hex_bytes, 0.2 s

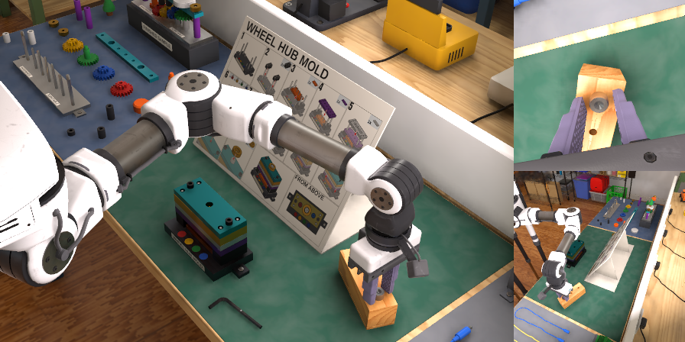R 199 917 799, 0 100 -1, -80 0 -60, 31. Base. Camera 1861, 0 64 77, 100 0 0

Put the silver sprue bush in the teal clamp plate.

800800800800800800FFF800800800
